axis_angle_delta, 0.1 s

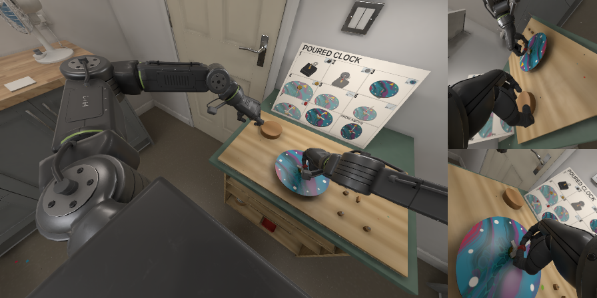R 476 -27 63, 8 1 -100, 87 49 7, 3, tips 15 27 90, 16 47 92, 6 37 53, -9 36 47, -18 35 43. L 493 204 121, 33 0 -95, -17 98 -6, 18, tips 14 -18 90, 14 -61 91, 5 -37 62, -8 -34 55, -18 -33 50. Base. Camera 113 45 504, 48 35 -80, 59 -81 0

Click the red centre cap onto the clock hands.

right position: 0.0 0.0 -0.3; gripper: 0.0; thumb: 0.2 1.5 -0.8; index: 0.2 -1.5 -1.0; middle: 0.0 0.0 0.0; ring: 0.0 0.0 0.0; little: 0.0 0.0 0.0
left position: 0.0 0.0 0.0; gripper: 1.8; thumb: 0.0 0.0 0.0; index: 0.0 0.0 0.0; middle: 0.0 0.0 0.0; ring: 0.0 0.1 0.0; little: 0.1 0.0 0.0
base: 0.0 0.0 0.0
